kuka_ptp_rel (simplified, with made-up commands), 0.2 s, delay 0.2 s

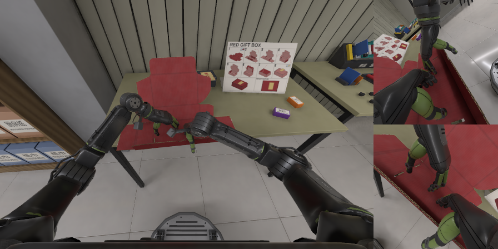R joints 49 21 -64 106 30 -89 52, 456 -14 804, -11 -3 -99, 96 27 -11, 96, tips 16 -8 123, 21 105 125, 4 105 125, -12 107 121, -28 103 103. L joints 42 25 -34 90 68 -84 -40, 496 99 821, 1 0 -100, -23 97 0, 68, tips 15 -6 125, 21 -89 125, 4 -89 125, -12 -90 122, -28 -91 108. Torso joints 367. Base. Head 0 49. Camera 97 0 1333, 66 0 -75, 0 -100 0

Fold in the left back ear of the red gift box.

R: SET_middle({middle_x 0.1, middle_y 1.2, middle_z 0.0})
L: PTP_REL {A1 -3.21, A2 4.18, A3 4.29, A4 2.94, A5 -1.42, A6 1.22, A7 9.54}
L: GRIP(68.8)
